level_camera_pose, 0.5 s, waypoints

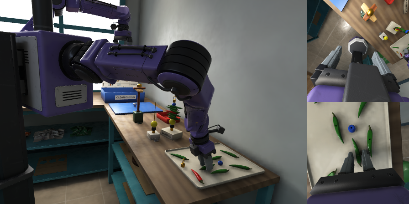R 239 402 669, 34 93 16, 42 0 -91, 26. L -182 -18 1119, 0 100 0, 81 0 -58, 94. Base. Camera 426, 1 23 97, 100 -6 0
R560601417534593516542500409026 L454495530500600500581500442094 B500500500

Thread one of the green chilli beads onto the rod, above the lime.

R560601417534593516542500409009 B500500501
